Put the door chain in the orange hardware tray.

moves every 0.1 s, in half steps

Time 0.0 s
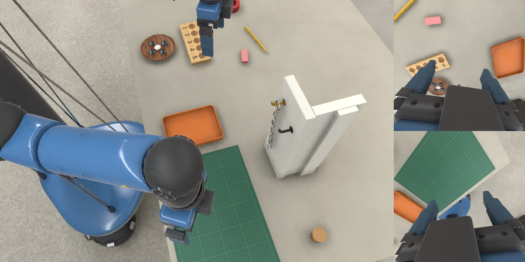C561 R487647286500600500471500404094e412605310 L501647398500600500471500404094e428614419

R500502500500500500460 L500502500
R506498507500498496460
R515492520499494487460
R525484533499488478460
R532480542499484471469
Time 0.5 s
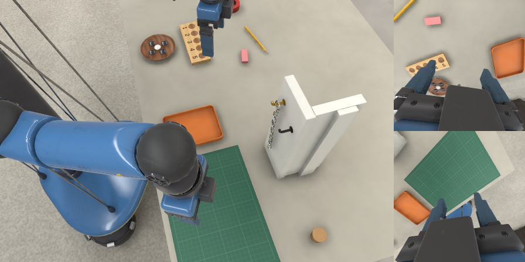C561 R491644291512599500477502403051e410607312 L501647398500600500471500404094e428614419

R536478548501484468500
R537478549499484467500
R539478550499482467500
R539480550499482467500
R541480551499484467500
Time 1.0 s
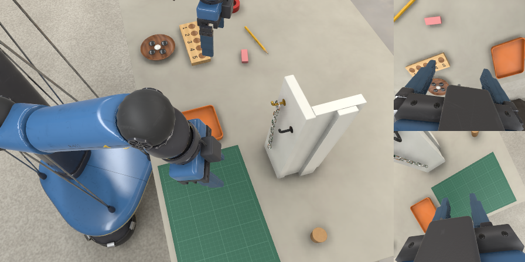C561 R502638305542591503495506400042e403611317 L501647398500600500471500404094e428614419

R541478551501484468500
R541478551501482468500
R541480551499484467500
R540480553499484467500
R540480553499482467500
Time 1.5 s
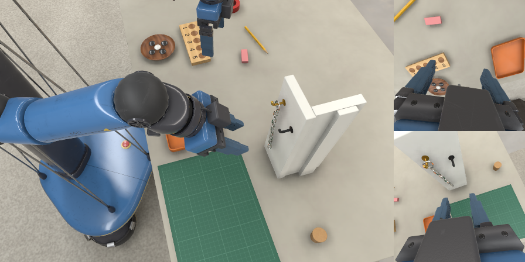C561 R513632319566574512512505401042e399613321 L501647398500600500471500404094e428614419

R539482550501484468500
R537484545499486471500
R530488537500488476500
R521492527501490483500
R512496516500494489500
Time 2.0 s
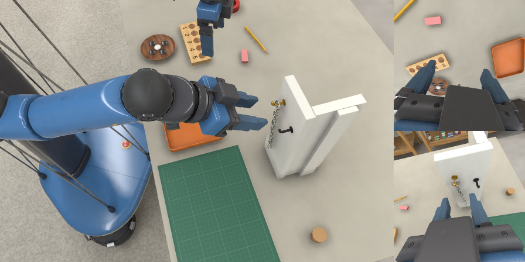C561 R521628329579558520524500403042e398614323 L501647398500600500471500404094e428614419

hold
hold
hold
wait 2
R500504500
hold
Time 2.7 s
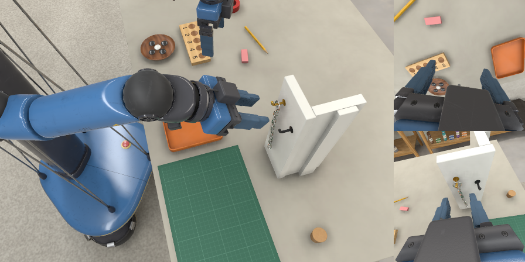C561 R522628329579557520525500403042e398614323 L501647398500600500471500404094e428614419

hold
R504502502500500500491
R519504506
R536504512
R538504512
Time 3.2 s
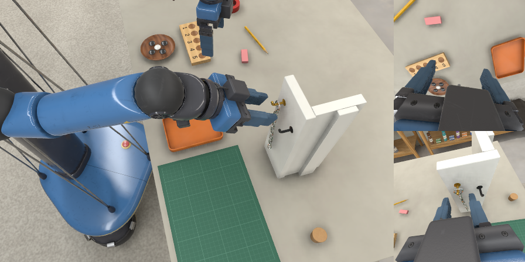C561 R527628331579557520525500403033e401612323 L501647398500600500471500404094e428614419

R529504508
R517504505
R507502503
R502500501
hold
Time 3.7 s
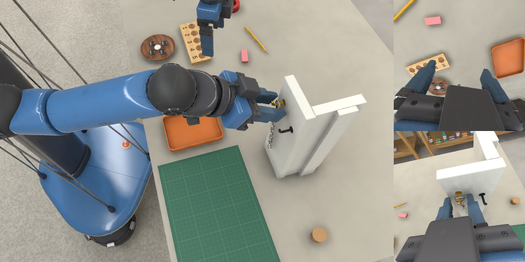C561 R530628332579557520525500403033e405610323 L501647398500600500471500404094e428614419

R500502500500500500467
hold
hold
hold
hold
hold
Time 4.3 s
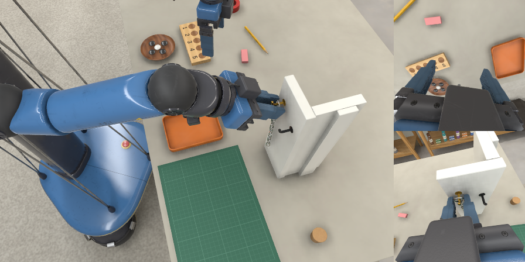C561 R531628332579557520525500403020e405610323 L501647398500600500471500404094e428614419

hold
hold
R496498498496500514500
R495494498492500529500
R493494497490500537500
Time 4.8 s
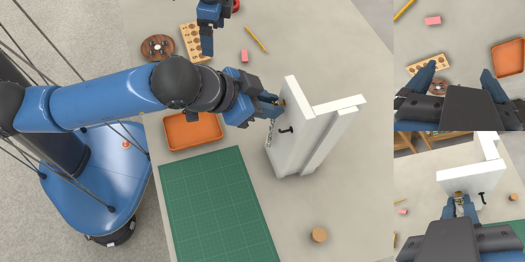C561 R530628332573566518525500403020e409608324 L501647398500600500471500404094e428614419

R489498495489500539500
R488498497490500537500
R488494497490500537500
R488492497492500538500
R490488498490500537500
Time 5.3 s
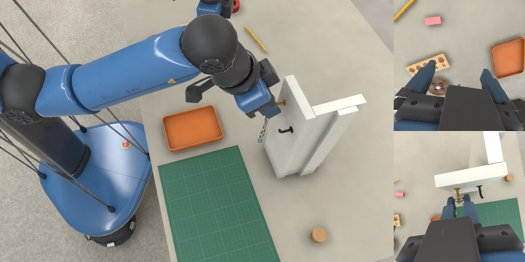C561 R527626331545589512525500403020e424599325 L501647398500600500471500404094e428614419

R492484499491500535500
R487478499492500529500
R478478499495500517500
R468482499499500508500
R449490506
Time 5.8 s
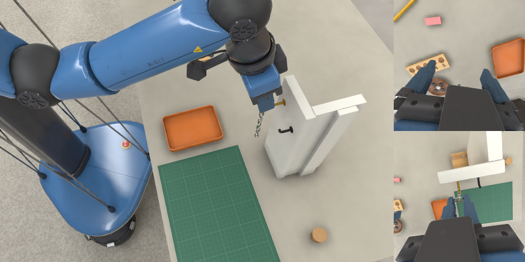C561 R522621330525597506525500403020e432591326 L501647398500600500471500404094e428614419

R434498515499500502500
R423516527498500504500
R415530539
R415540546500500504500
R417546545499500506500
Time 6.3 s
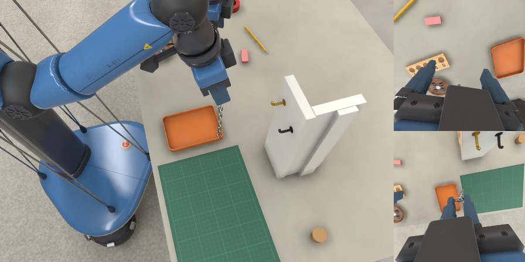C561 R501625338523597506524500403020e416604329 L501647398500600500471500404094e428614419

R419552545
R422554542499500502500
R432550536499500502500
R443542530500500504500
R458532521
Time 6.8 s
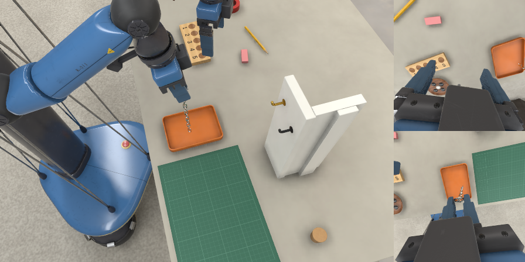C561 R482638349520598505524500403020e399613332 L501647398500600500471500404094e428614419

R475524513
R488514508
hold
R498502499
hold
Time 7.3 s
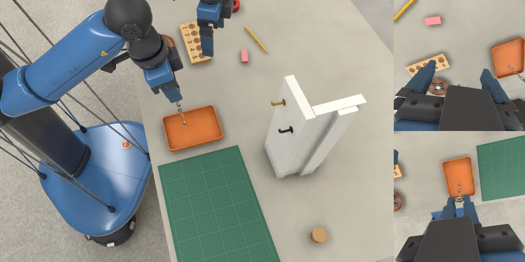C561 R478641351519598505524500403020e395614332 L501647398500600500471500404094e428614419

hold
hold
R500524500499500502500
R500550500498500504500
R502574501498500505500
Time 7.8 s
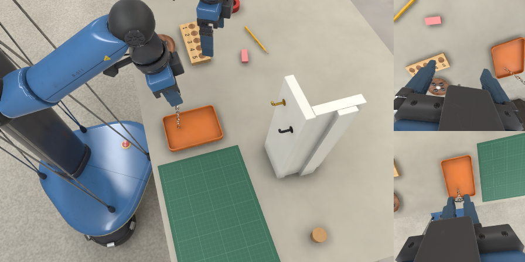C561 R478646351517598504524500403020e394615331 L501647398500600500471500404094e428614419

R507590503498500505500
R514596504498500505500
R519592506499500506500
R527584508499498506500
R534572508498498504500
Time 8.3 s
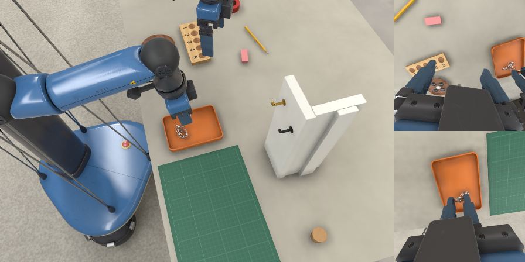C561 R482670352511599503525500403020e398613333 L501647398500600500471500404094e428614419

R537556510499500502500
R538542512499500502500
R533528510499500502500
R527520508
R515510505
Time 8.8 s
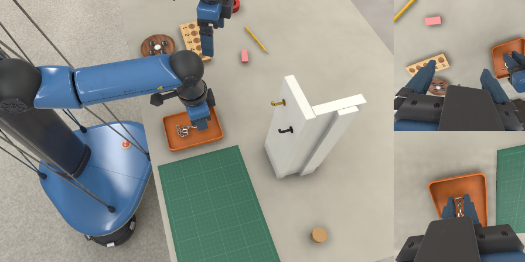C561 R492681354508600502525499403020e410607335 L501647398500600500471500404094e428614419

hold
R500502500
hold
R500502500500500500514
hold
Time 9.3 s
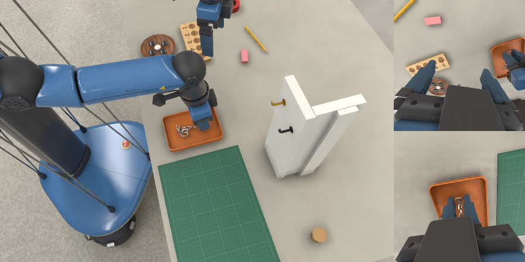C561 R492681354509600502525500403020e411607336 L501647398500600500471500404094e428614419

hold
hold
hold
hold
R500498500500500500510
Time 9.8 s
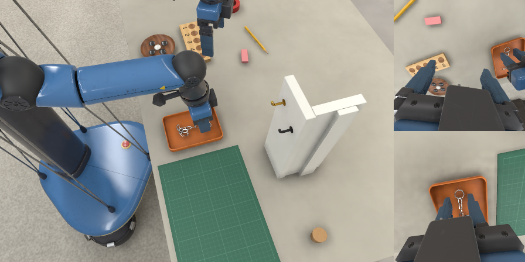C561 R492681355509600502525500403034e411607336 L501647398500600500471500404094e428614419

R498478499502500501500
R493456497
R481432494
R465420491
R451420487
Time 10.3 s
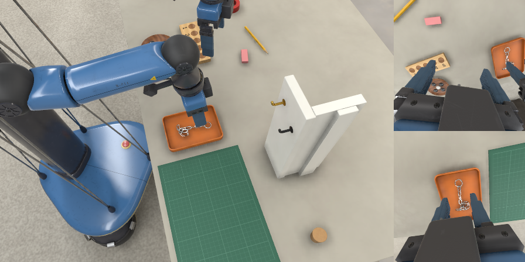C561 R488667353509600503525500403044e405610334 L501647398500600500471500404094e428614419

R445432487
R463462490
R486490496
hold
hold
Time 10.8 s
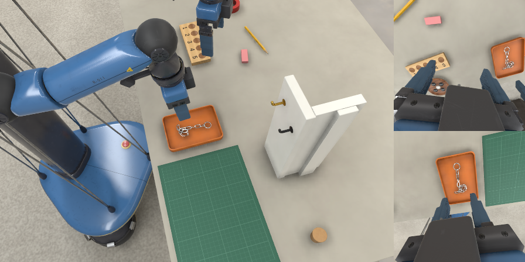C561 R481657351509600503525500403044e399613333 L501647398500600500471500404094e428614419

hold
hold
hold
hold
hold
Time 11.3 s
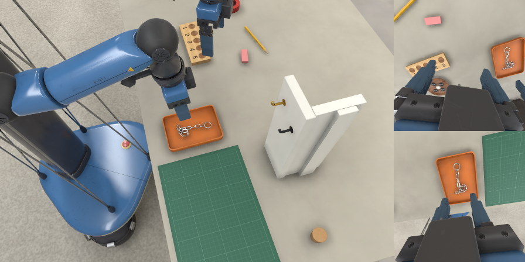C561 R481657351508600503525500403044e399613333 L501647398500600500471500404094e428614419

hold
hold
hold
hold
hold
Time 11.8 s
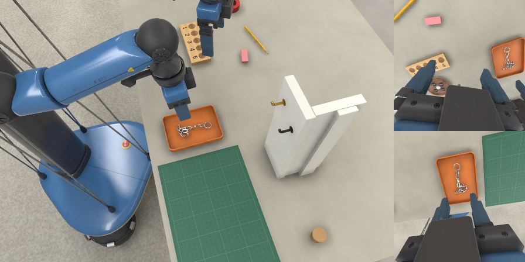C561 R481657351508600503525500403044e399613333 L501647398500600500471500404094e428614419

hold
hold
hold
hold
hold
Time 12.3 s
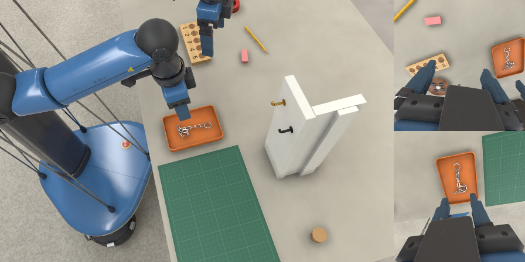C561 R481657351508600503525500403044e399613333 L501647398500600500471500404094e428614419

done
